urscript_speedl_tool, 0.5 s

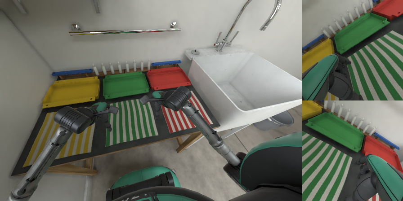R 33 432 291, -14 99 -4, -18 1 98, 72, tips 15 -12 123, 15 106 124, 7 44 74, -10 40 66, -22 39 59. L -181 450 239, 14 99 3, 23 -1 -97, 72, tips 16 12 123, 15 -106 124, 7 -44 74, -10 -40 66, -22 -39 60. Base. Head -14 42. Camera 499, 3 79 62, 100 -4 0

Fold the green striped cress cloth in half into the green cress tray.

speedl(in_tool([0.027, 0.001, -0.010, -0.01, -0.01, -0.06]), a=5) # right
rq_move(64) # right
set_thumb([0.000, 0.000, 0.000]) # right
set_index([0.000, 0.000, 0.000]) # right
set_middle([0.000, 0.000, 0.000]) # right
set_ring([0.000, 0.000, 0.000]) # right
set_little([0.000, 0.000, 0.000]) # right
speedl(in_tool([0.000, 0.000, 0.000, 0.00, 0.00, 0.00]), a=5) # left
rq_move(64) # left
set_thumb([0.000, 0.000, 0.000]) # left
set_index([0.000, 0.000, 0.000]) # left
set_middle([0.000, 0.000, 0.000]) # left
set_ring([0.000, 0.000, 0.000]) # left
set_little([0.000, 0.000, 0.000]) # left
set_base([0.000, 0.000, 0.000])
set_head([0.00, 0.00])
